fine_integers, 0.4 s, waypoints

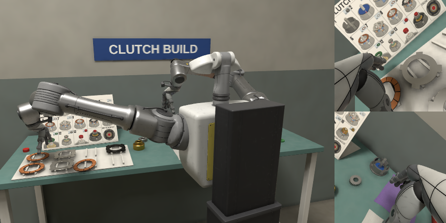R 562 16 213, 0 0 -100, 100 0 0, 104, tips 9 -10 133, 25 112 135, 7 113 135, -11 113 131. L 581 668 75, -6 -1 -100, -98 19 6, 104, tips 8 16 130, 27 -140 120, 6 -132 132, -15 -141 119. Base. Camera -757 542 564, 90 -36 -25, -37 -93 0
56193,1561,21264,22206,22209,-36,10370,876,-995,13308,2490,11222,13493,654,11266,13535,-1140,11306,13135,58090,66815,7504,19666,-23854,-529,10370,812,1570,12996,2715,-13991,11989,610,-13214,13167,-1503,-14054,11917,0,0,0

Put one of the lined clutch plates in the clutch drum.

56217,1570,21244,22211,22216,-25,10370,877,-993,13308,2491,11221,13493,655,11266,13535,-1140,11305,13136,60383,69916,5645,20202,-23426,-725,10370,823,1542,12999,2742,-14313,11698,608,-13212,13174,-1499,-14067,11908,1,-2,0
